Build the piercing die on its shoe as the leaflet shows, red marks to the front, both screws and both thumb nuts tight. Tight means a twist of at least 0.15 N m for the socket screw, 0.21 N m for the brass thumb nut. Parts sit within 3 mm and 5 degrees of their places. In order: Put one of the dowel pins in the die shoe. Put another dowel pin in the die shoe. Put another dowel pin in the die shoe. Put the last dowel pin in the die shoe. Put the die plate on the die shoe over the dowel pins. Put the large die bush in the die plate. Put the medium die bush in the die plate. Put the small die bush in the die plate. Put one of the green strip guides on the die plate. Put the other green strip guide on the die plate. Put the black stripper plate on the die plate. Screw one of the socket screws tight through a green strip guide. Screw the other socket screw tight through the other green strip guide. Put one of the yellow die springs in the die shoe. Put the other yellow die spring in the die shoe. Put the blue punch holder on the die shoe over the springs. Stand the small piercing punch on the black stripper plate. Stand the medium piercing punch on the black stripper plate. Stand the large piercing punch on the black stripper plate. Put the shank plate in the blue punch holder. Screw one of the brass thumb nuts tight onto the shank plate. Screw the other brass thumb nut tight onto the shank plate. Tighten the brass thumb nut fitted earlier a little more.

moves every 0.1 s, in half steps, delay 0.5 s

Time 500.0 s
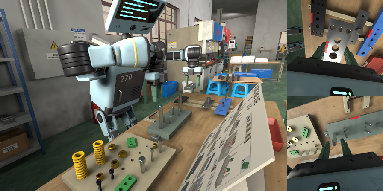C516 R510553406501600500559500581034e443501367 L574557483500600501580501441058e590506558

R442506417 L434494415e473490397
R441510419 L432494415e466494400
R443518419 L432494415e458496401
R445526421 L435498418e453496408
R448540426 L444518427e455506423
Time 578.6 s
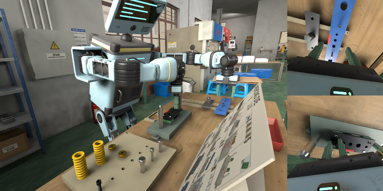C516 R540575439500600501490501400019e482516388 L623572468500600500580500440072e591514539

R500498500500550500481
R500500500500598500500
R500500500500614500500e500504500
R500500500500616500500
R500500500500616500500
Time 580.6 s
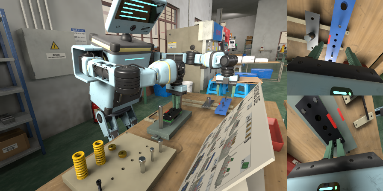C516 R539576439499600500452499588011e481522388 L622572468500600501580500440072e591514539

R502498498500616500500
R502498498500616498500
R502498498498616498500e498514502
R502498498500614500500
R502498498500616500500
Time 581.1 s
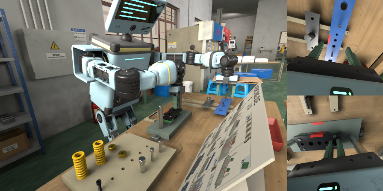C516 R539576439499600501557500582012e481526389 L623572468500600500580500440072e591514539

R502498498498608500500
R502498498498566500500e500506502
R502498498500522498500
R502498498500504498500
hold
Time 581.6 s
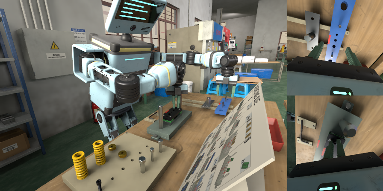C516 R539576439499600502599501487012e481531390 L622572468500600500580500440072e591514539

hold
R502498498500450500514
R502498498500400500507
R500500500500384500500e501476492
R498502502500384500500
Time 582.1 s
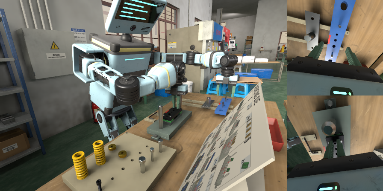C516 R539576439500600502585501448012e480533391 L622572468500600500580500440072e591514539

R498500500500384500500
R500500500500382500500
R500498498500384500500e501478494
R500500500500384500500
R500500500500384500500
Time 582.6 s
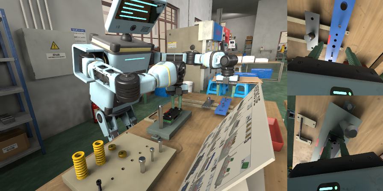C516 R540575439499600501599500515026e481530390 L623572468500600500580500440072e591514539

R500500500500384500500
R500500500500384500500e501482496
R500500500500384500500
R500500500500384500500
R500500500500384500500
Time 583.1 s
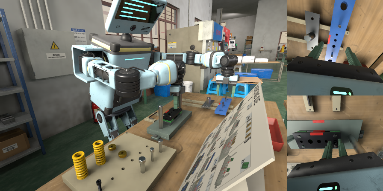C516 R540575439500600501530500595019e481525389 L623572468500600500580500440072e591514539

R500500500500384500500e502482498
R500500500500384500500
R500500500500384500500
R500500500500384500500
R500498500500384500500
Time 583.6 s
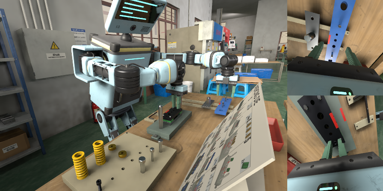C516 R540576439500600501428500569019e481522388 L623572468500600500580500440072e591514539

R500498500500384500500e502484498
R500500500500384500500
R500500500500384500500
R500500502500384500500
R500500502500384500500e500488500
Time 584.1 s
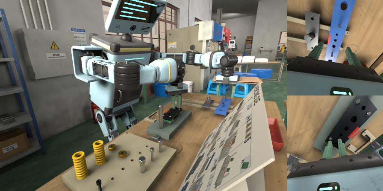C516 R540576439500600501406500467019e481519388 L623572468500600500580500440072e591514539

R500500500500384500500
R500500500500392500500
R500502500500432500500
R500500500500476500500
hold
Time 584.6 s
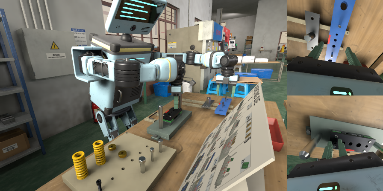C516 R540575439500600501488501401019e482516387 L623572468500600500580500440072e591514539

hold
R500500498500550500481
R500500498500600500500e498500498
R500500500500616500500
R500500500500616500500
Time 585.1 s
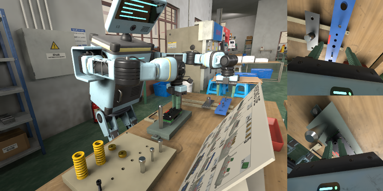C516 R540576439500600501550501413019e482515388 L623572468500600500580500440072e591514539

R500500500500616500500
R500500500500616500500e498504500
R500500500500616500500
R500500500500616500500
R500500500500616500500
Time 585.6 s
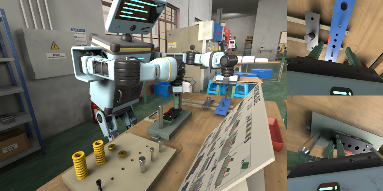C516 R540575439500600501482501402011e482515387 L623572468500600500580500440072e591514539

R500500500500616500500
R500500500500616500500e502504502
R502500500498616500500
R502500500498616500500
R502498500500616500500
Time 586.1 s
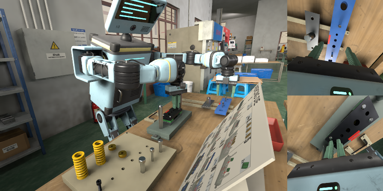C516 R539576439500600501404500473011e481518388 L623572468500600500580500440072e591514539

R502498500500616498500
R502498500500616498500e498510500
R502498500500616498500
R502498498500616498500
R502498498500616500500
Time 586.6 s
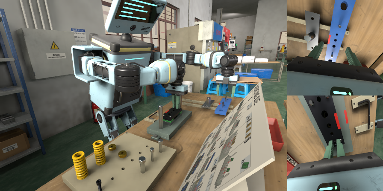C516 R539576439499600500433499574011e482521388 L622572468500600500580500440072e591514539

R502498498500616500500e500510502
R502498498500616498500
R502498498498618498500
R502498498498618500500
R502498498500616500500e497514504
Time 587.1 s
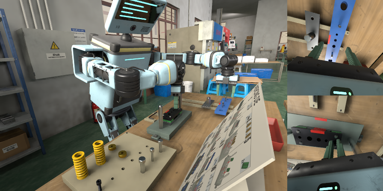C516 R539576439499600501536500593011e481525389 L622572468500600500580500440072e591514539

R502498498500616498500
R502498498500608498500
R502498498500568500500
hold
hold
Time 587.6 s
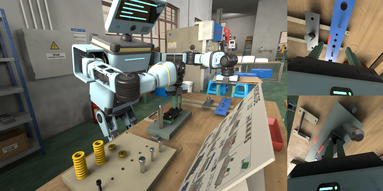C516 R539576439499600501600501508011e481530390 L623572468500600500580500440072e591514539

hold
R500498498500450500515
R500498498500402500507e501476492
R500498500500384500500
R500500500500382500500
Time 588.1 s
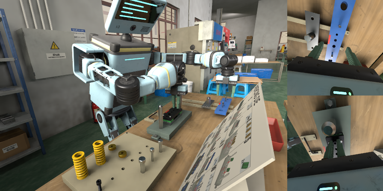C516 R539576439499600501585501448011e480533391 L622572468500600500580500440072e591514539

R500502500500384500500
R500500500500384500500e501478494
R498500500500384500500
R500500500500384500500
R500500500500384500500
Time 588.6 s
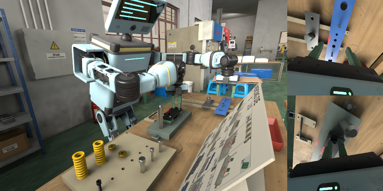C516 R540575439499600501599500515018e481529390 L623572468500600500580500440072e591514539

R500498500500384500500e503480496
R500500500500384502500
R500500500500384500500
R500500500500384500500
R500500500500384500500e502484498
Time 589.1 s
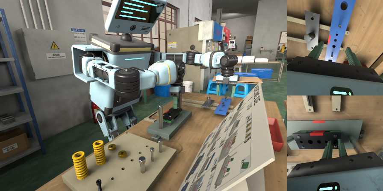C516 R540576439500600501530499595018e481525389 L622572468500600501580500440072e591514539

R500500500500384500500
R500500500500384500500
R500500500500384500500
R500498500500384500500e502486500
R500498500500384500500
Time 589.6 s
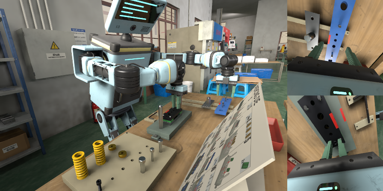C516 R539576439500600501428499570018e481521388 L622572468500600500580500440072e591514539

R500500500500384500500
R500502500500384500500e502490498
R500500500500384500500
R500498500500384500500
R500500502500384500500
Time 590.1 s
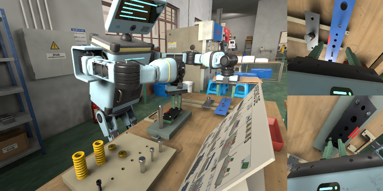C516 R540575439500600501406500467018e481518388 L623572468500600500580500440072e591514539

R500500500500384500500e500490500
R500500500500392500500
R500500500500432500500
hold
hold
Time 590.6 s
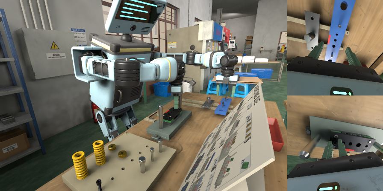C516 R540575439500600501488501401018e482516387 L623572468500600500580500440072e591514539

R500498500500500500500
hold
R500500500500508500481
R500500500500550500500
R500500498500594500500e498502500
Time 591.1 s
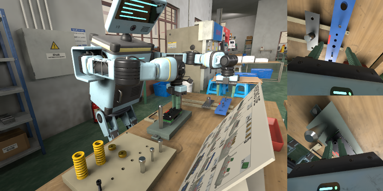C516 R539576439500600501549501413018e482515387 L623572468500600500580500440072e591514539

R500500500500612500500
R500500500500616500500
R500500500500616500500e500506500
R500500500500616500500
R500500500500616500500
R500500498500616500500
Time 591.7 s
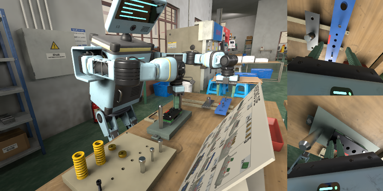C516 R539575439500600501504501400010e482515387 L623572468500600500580500440072e591514539

R500500498500616500500e500504500
R500500498498616500500
R500500498498616500500
R500500498500616500500
R500498498500616500500
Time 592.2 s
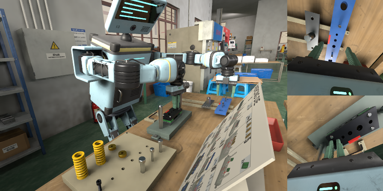C516 R539576439500600501412500452010e482517388 L623572468500600500580500440072e591514539

R500498498500616500500e500506502
R500498498500616500500
R500498498500616500500
R500498498500616500500
R500498498500616500500e500508502
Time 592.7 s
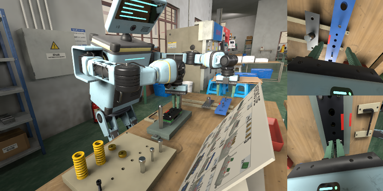C516 R539576439500600501418499557010e481520388 L623572468500600500580500440072e591514539

R500498498500616500500
R500498500500616500500
R500498500500616500500
R502498500500616500500e501512504
R502498500500616500500
